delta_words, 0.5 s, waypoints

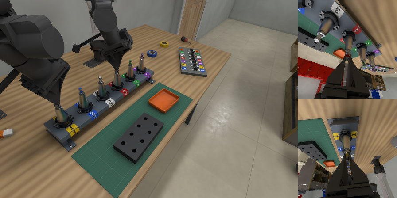R -234 323 307, 20 90 38, -88 0 47, 9. L -94 322 504, 43 90 -1, 5 -1 100, 9. Camera 472, 6 69 72, 100 -9 0

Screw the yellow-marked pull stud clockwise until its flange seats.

R left 1 away 2 cw 57 close 9 L right 1 away 1 tipaway 1 cw 57 tipleft 1 close 9
